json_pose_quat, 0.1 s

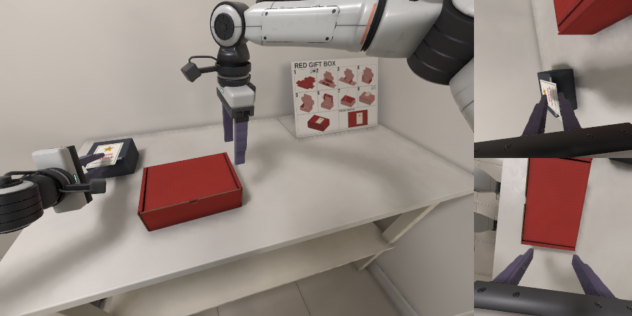R 522 -122 137, 2 0 -100, 100 2 2, 90. L 629 243 84, 90 -3 -43, -43 1 -90, 26. Base. Head -16 39. Camera 152 -24 411, 75 -22 -63, -28 -96 0
{"right": {"position": [0.522, -0.122, 0.137], "rotation": [0.007, 0.699, 0.715, 0.007], "gripper": 0.090}, "left": {"position": [0.629, 0.243, 0.084], "rotation": [0.372, -0.588, 0.606, -0.385], "gripper": 0.026}, "base": [0.000, 0.000, 0.000], "head": [-0.281, 0.680]}

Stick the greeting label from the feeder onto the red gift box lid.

{"right": {"position": [0.522, -0.121, 0.137], "gripper": 0.052}, "left": {"position": [0.628, 0.243, 0.084], "gripper": 0.000}}
